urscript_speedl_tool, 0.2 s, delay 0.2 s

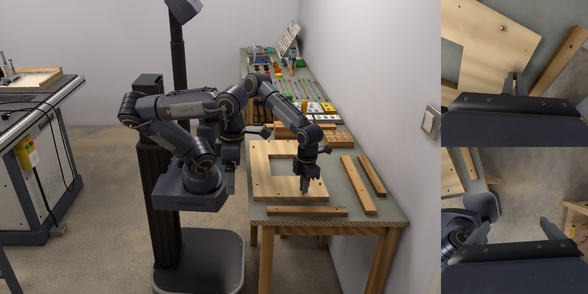R 21 539 781, 0 100 0, -10 0 -100, 110. L 293 761 1020, 1 100 0, 30 -1 -95, 6. Base. Camera 810, -1 49 87, 100 2 0

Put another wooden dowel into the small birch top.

speedl(in_tool([0.000, 0.000, 0.000, 0.00, 0.00, 0.00]), a=5) # right
rq_move(0) # right
speedl(in_tool([0.000, 0.000, 0.000, 0.00, 0.00, 0.00]), a=5) # left
rq_move(202) # left
set_base([0.000, 0.000, 0.00])
